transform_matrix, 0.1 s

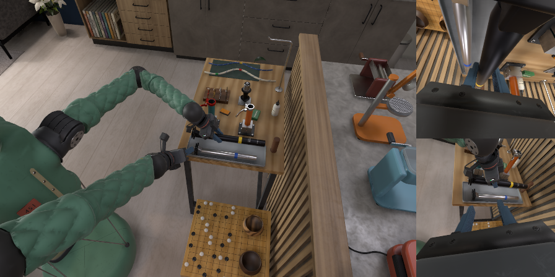R 541 383 205, 12 81 -57, 86 20 47, 50. L 616 597 83, 54 22 -81, -21 97 12, 31. Camera 855 -146 1051, -23 58 -78, 93 38 0
right matrix: -0.501 0.856 0.123 0.541 0.546 0.203 0.813 0.383 0.671 0.475 -0.570 0.205; gripper: 0.050
left matrix: -0.816 -0.210 0.539 0.616 -0.104 0.970 0.220 0.597 -0.569 0.124 -0.813 0.083; gripper: 0.031

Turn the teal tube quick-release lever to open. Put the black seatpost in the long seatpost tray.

right matrix: -0.501 0.856 0.123 0.542 0.546 0.203 0.813 0.383 0.671 0.475 -0.570 0.206
left matrix: -0.814 -0.210 0.542 0.615 -0.103 0.970 0.221 0.598 -0.572 0.124 -0.811 0.079; gripper: 0.000
